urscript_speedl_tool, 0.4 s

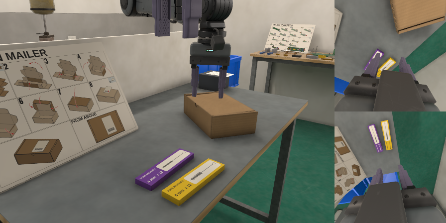R 14 22 444, 0 100 0, 76 0 -65, 46. L 106 187 670, 0 100 0, 98 0 -18, 56. Base. Camera 1099, 0 34 94, 100 -1 0

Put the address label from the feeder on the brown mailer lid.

speedl(in_tool([0.000, 0.000, 0.000, 0.00, 0.00, 0.00]), a=5) # right
rq_move(131) # right
speedl(in_tool([0.252, 0.055, -0.007, 0.16, 0.31, 0.27]), a=5) # left
rq_move(71) # left
set_base([0.000, 0.000, 0.000])
